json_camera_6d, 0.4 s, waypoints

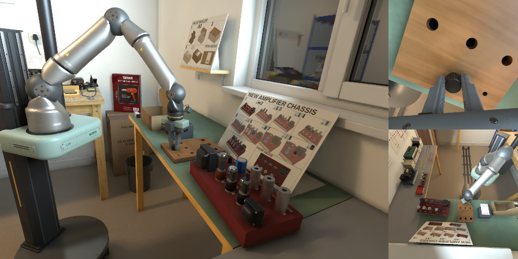R -85 69 920, -6 94 33, 84 23 -49, 21. Base. Camera 411, 6 -94 -33
{"arm": {"position": [-0.085, 0.069, 0.920], "rotation": [0.538, -0.248, 0.806, 0.841, 0.225, -0.492], "gripper": 0.021}, "base": [0.000, 0.000, 0.000]}

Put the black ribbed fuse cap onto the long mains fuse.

{"arm": {"position": [-0.080, 0.045, 0.909], "rotation": [0.495, -0.259, 0.830, 0.867, 0.212, -0.451], "gripper": 0.016}, "base": [0.000, 0.000, 0.000]}
